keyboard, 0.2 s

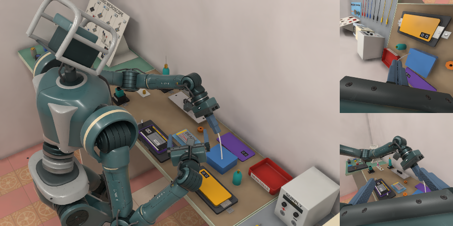R 65 928 992, 1 7 100, 98 -20 0, 110. L 183 1014 1118, 47 70 -54, -45 72 54, 0. Base. Camera 1203, 0 64 77, 100 0 0

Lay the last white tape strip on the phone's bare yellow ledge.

L> a28 r3 w19 e1
